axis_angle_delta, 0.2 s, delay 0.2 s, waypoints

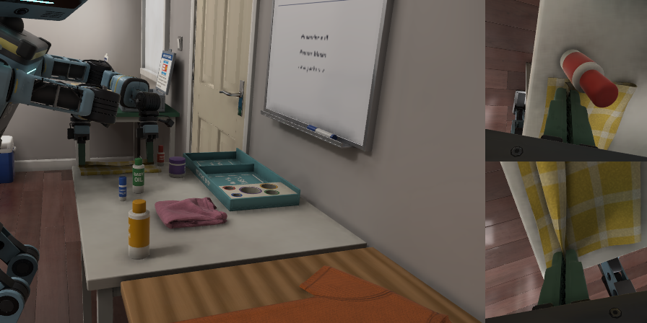R 292 124 804, 1 -24 -97, 11 -96 24, 2. L 525 143 805, 3 -26 -97, 10 -96 26, 2. Base. Camera 394 -1449 1248, 28 92 -26, 96 -27 7

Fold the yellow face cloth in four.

right position: 0.0 0.1 0.1; rotation: 0.95 0.32 0.00 0.5; gripper: 1.0
left position: 0.0 0.2 0.0; rotation: 1.00 -0.02 0.01 1.4; gripper: 1.0
base: 0.0 0.0 0.0
